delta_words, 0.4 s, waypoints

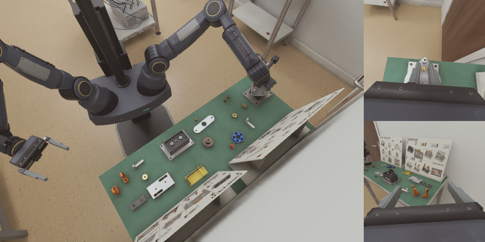R -485 676 189, 92 20 -33, -31 -11 -94, 110. L 388 816 622, 48 80 36, 60 0 -80, 18. Base. Camera 890, -4 89 45, 100 4 0

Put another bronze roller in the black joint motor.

R right 0 L left 12 up 37 near 5
